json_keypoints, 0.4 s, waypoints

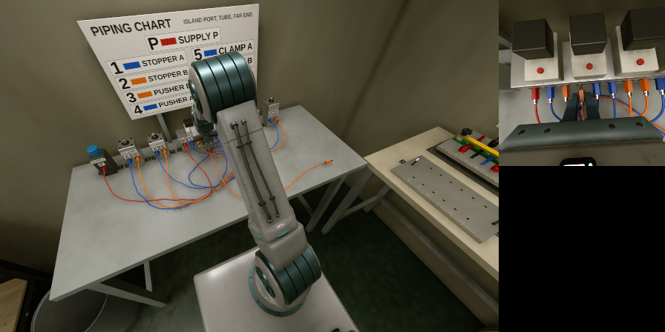R 666 33 58, 42 1 -91, 2 -100 0, 13. Base. Head -24 49. Camera -6 118 638, 60 -27 -76, -41 -91 0
{"arm": {"points": [615.7, 32.1, 167.2, 665.6, 50.1, 58.3, 666.3, 16.6, 58.2]}, "base": [0.0, 0.0, 0.000], "head": [-0.421, 0.859]}

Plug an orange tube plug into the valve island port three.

{"arm": {"points": [620.3, 32.9, 166.9, 671.0, 43.8, 58.2, 671.4, 23.6, 58.2]}}
